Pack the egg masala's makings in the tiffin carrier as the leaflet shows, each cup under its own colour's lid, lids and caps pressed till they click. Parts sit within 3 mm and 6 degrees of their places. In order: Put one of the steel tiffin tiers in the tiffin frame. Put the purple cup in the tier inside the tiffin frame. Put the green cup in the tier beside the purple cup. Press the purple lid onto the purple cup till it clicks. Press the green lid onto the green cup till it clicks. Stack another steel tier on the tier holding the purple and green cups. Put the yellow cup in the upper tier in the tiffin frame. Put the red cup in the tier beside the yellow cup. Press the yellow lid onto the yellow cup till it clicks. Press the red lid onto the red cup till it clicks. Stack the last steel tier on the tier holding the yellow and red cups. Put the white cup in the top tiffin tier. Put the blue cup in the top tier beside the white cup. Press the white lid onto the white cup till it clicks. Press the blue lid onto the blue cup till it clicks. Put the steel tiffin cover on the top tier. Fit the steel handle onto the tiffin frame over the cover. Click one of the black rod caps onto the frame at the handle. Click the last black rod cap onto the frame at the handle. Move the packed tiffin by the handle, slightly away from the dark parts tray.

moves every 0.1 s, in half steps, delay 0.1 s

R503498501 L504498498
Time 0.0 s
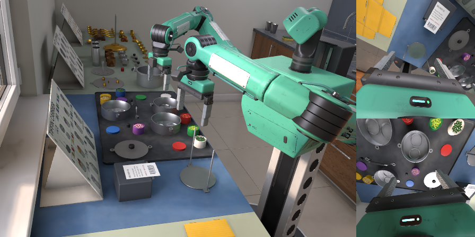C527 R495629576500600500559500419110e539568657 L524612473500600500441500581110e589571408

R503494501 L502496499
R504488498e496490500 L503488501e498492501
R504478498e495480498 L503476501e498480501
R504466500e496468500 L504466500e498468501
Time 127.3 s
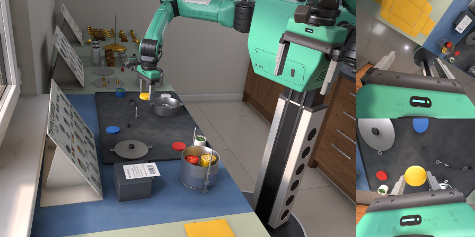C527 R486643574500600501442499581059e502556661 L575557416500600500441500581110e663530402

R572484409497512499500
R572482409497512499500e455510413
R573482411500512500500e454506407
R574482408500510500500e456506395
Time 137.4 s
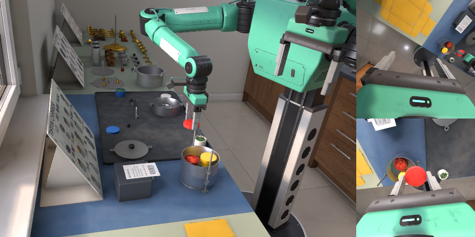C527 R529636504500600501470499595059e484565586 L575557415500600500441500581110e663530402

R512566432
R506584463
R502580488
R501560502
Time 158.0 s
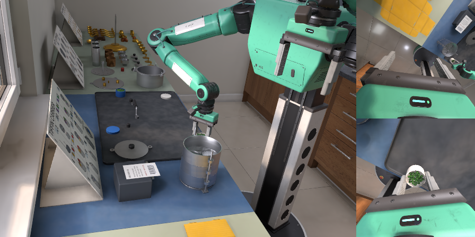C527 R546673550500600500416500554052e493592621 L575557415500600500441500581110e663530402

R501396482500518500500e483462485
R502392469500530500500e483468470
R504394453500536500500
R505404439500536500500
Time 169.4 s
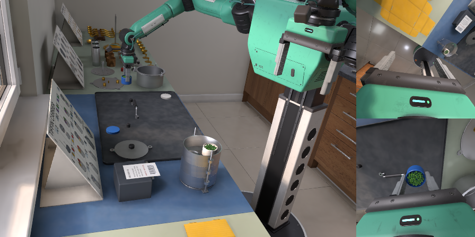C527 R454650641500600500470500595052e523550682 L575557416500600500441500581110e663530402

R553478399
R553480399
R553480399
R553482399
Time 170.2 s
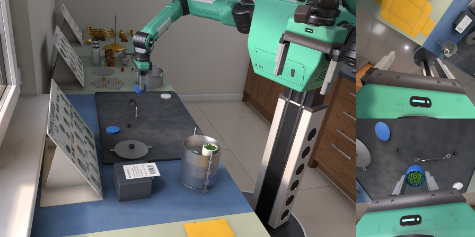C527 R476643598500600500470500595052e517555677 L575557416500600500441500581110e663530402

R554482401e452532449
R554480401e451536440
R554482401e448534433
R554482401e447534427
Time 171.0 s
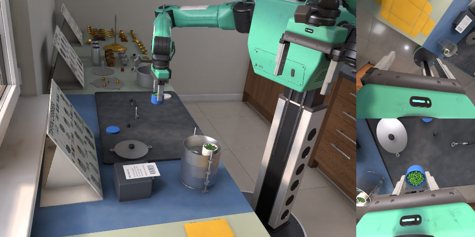C527 R497635556500600500470500595052e497569651 L575557415500600500441500581110e663530402

R554484401
R554486401
R554486401e474524381
R554490401e480520380
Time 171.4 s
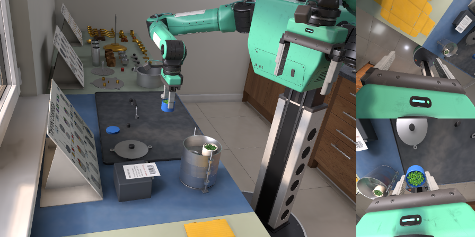C527 R508632535500600500470500595052e489577629 L575557415500600500441500581110e663530402

R554490401e488520379
R554496401e497520380
R553498404499500498500
R553502404
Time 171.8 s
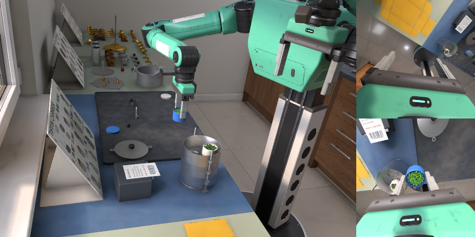C527 R519631513500600500470499595052e486581603 L575557415500600500441500581110e663530402

R553506404
R547522415
R537540434
R521544463
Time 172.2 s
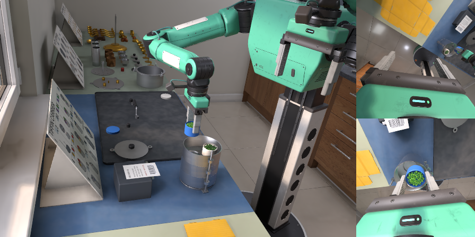C527 R529635494500600501470500595052e490585580 L575557415500600500441500581110e663530402

R509536485
R502520499
R502506504
hold
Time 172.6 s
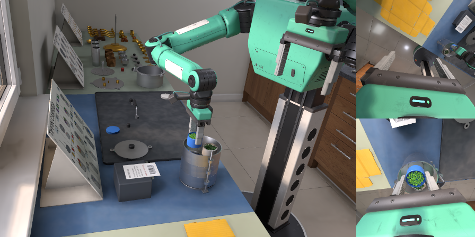C527 R531641490500600500470500595052e493589575 L575557415500600500441500581110e663530402

hold
hold
hold
R500498504
R499498507
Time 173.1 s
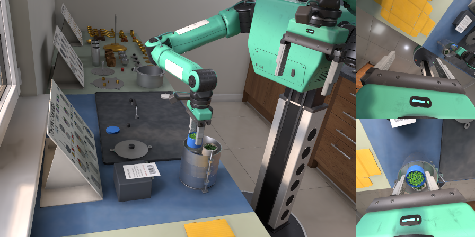C527 R531641490500600500470500595052e493589575 L575557415500600500441500581110e663530402

hold
hold
hold
R501520502
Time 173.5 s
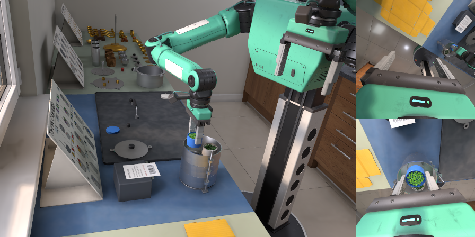C527 R531642491500600500470500595052e493589575 L575557415500600500441500581110e663530402

R500542500
R499552503
R499546503
R501536502
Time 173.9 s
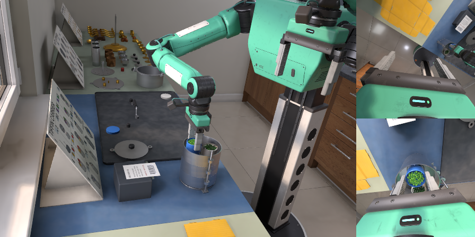C527 R531649490500600500470500595052e494592576 L575557415500600500441500581110e663530402

R502524504
R502512504
hold
hold
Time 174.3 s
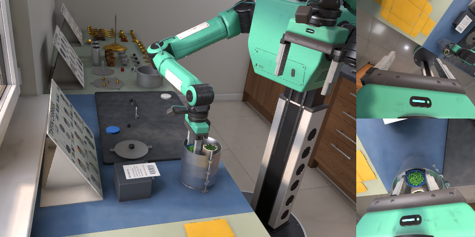C527 R531654490500600500470500595052e495595576 L575557415500600500441500581110e663530402

hold
R499498503500500500500
hold
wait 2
R501500502500500500520
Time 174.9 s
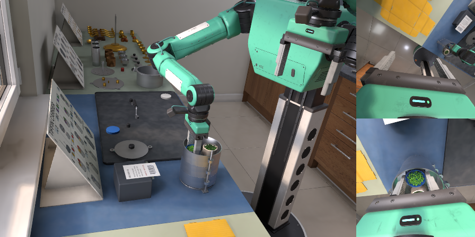C527 R531654490500600500470500595052e495595576 L575557415500600500441500581110e663530402

hold
hold
hold
hold
R502488504
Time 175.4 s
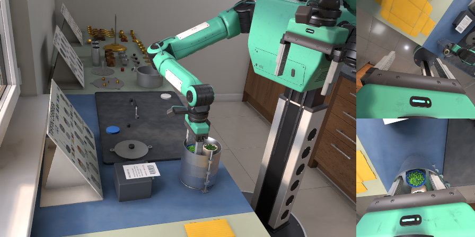C527 R531654490500600500470500595072e495595576 L575557415500600500441500581110e663530402

R500474504
R498450510
R498428520
R494426548
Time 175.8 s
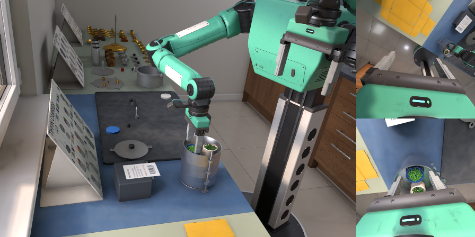C527 R531647491500600500470500595072e494592576 L575557415500600500441500581110e663530402

R490440578
R486466601
R485484613
R485498613
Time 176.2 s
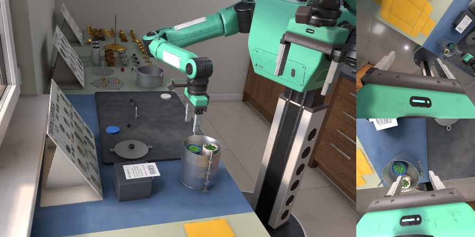C527 R529636508500600499470500595072e489587589 L575557415500600500441500581110e663530402

R484502615
R484504615e503478616
R484506615e510472617
R485510613e518472620
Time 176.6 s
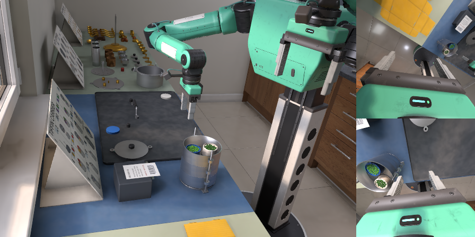C527 R525637532500600499470501595072e488584614 L575557415500600500441500581110e663530402

R485512613501500502500e527470621
R485512613
R485514613
R485516613
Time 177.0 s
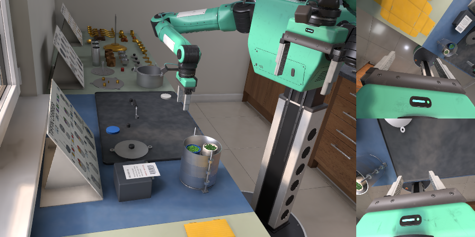C527 R522639556500600499470500595072e494577641 L575557415500600500441500581110e663530402

R485518613
R486518612
R485518613503500501500
R484518611
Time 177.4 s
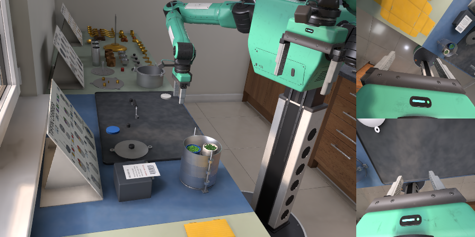C527 R519643579500600500470500595072e507565666 L575557416500600500441500581110e663530402

R485518613
R485518613
R485518613
R486516612e569434540
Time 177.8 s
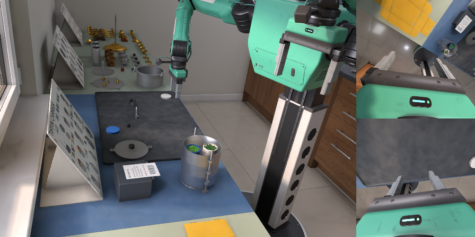C527 R515648602500600500470500595072e523550682 L575557416500600500441500581110e663530402

R486516612e569444536
R485516613e560446525
R486518612e547448515
R486518612e541456511
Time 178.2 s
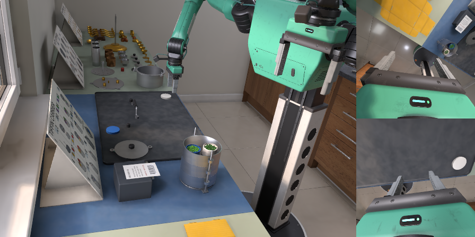C527 R512652626500600500470500595072e537536689 L575557416500600500441500581110e663530402

R488518609
R488520609500498500500
R487524608
R486532606
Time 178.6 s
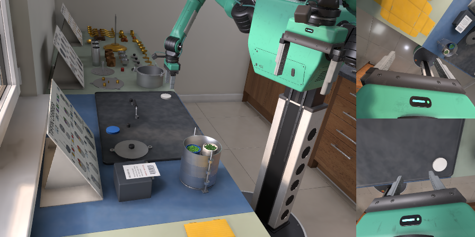C527 R509657649501600499470501595072e545528691 L575557416500600500441500581110e663530402

R487538603
R490548589
R493558570
R495554545e472538496
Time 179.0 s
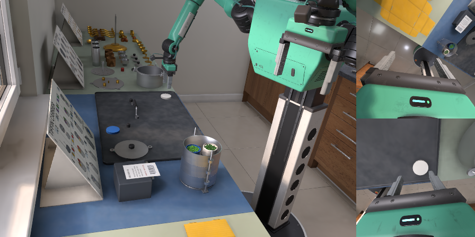C527 R506666670501600499470501595072e543528690 L575557416500600500441500581110e663530402

R498540520e482532499
R500520506e488520498
Re492506497
R504498500
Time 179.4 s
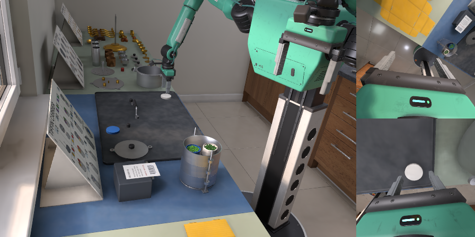C527 R505674674501600500470501595072e539534690 L574557416500600500441500581110e663530402

hold
R502498499
R503512497
R508528492
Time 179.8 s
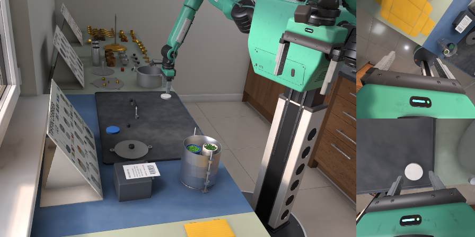C527 R505674674500600500470500595072e539534689 L575557416500600500441500581110e663530402

R508538492
R505542496
R504530498
R503512501501500502500
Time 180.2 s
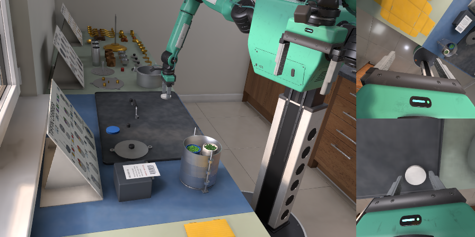C527 R506683673501600500470500595072e534539688 L575557416500600500441500581110e662530402

hold
hold
hold
hold
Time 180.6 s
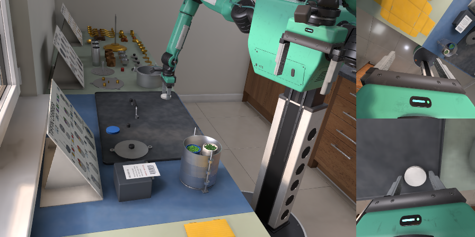C527 R506683673500600500470500595072e532540687 L575557416500600500441500581110e663530402

R502498499
R503498497
hold
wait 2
R502498499500500500460
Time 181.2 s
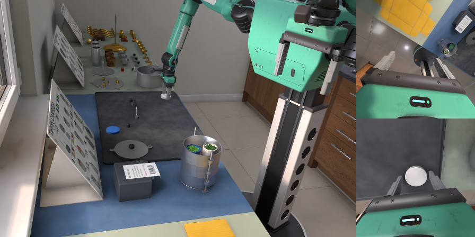C527 R507683672500600500470500595072e532540687 L575557416500600500441500581110e663530402

R502498499500500500460
R502498499500500500460
R502498499500500500490
R503494501500500500490
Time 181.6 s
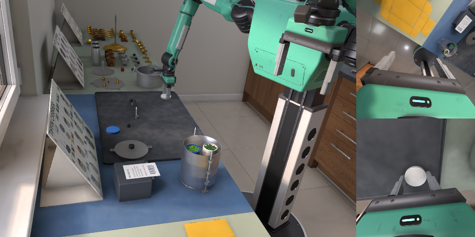C527 R507683672500600500470500595058e532540687 L575557416500600500441500581110e663530402

R503478501500500500490
R502456499
R502430495
R504412483e555446516
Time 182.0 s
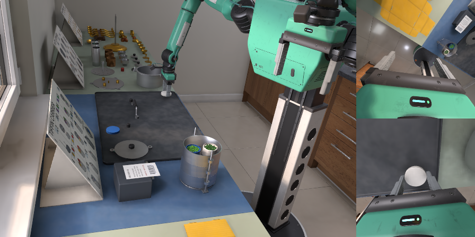C527 R507677672500600500470500595058e535537688 L574557416500600500441500581110e662530402

R504410457e554452514
R503422429
R502438408
R501454395
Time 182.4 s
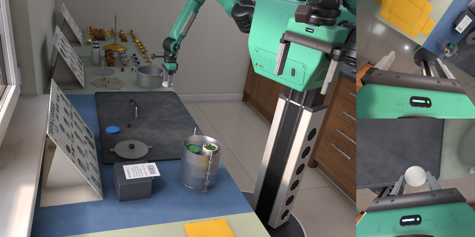C527 R507660661500600500470500595058e545527691 L575557416500600500441500581110e663530402

R502466393
R503472388
R505478389
R506480387
